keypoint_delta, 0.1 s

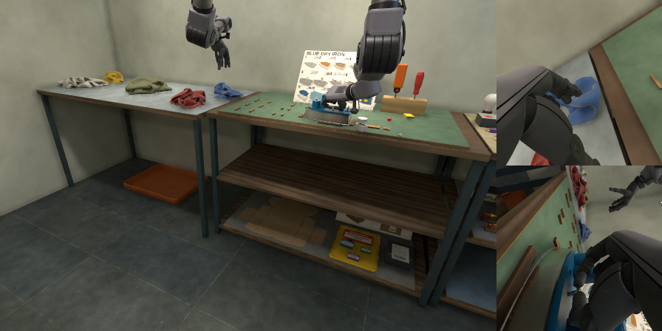R 365 286 1177, 17 68 71, -86 -25 44, 0, tips 15 36 108, 22 55 110, 5 43 68, -12 41 60, -27 39 54. L -130 156 1534, 0 100 0, -29 0 -96, 96, tips 15 12 123, 26 -105 124, 5 -106 125, -16 -106 122, -40 -102 103. Base. Camera 1141, 0 43 90, 100 -1 0

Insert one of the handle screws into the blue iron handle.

R500501501t501502499i500497498m500501500r500500500l500500500 L500500500
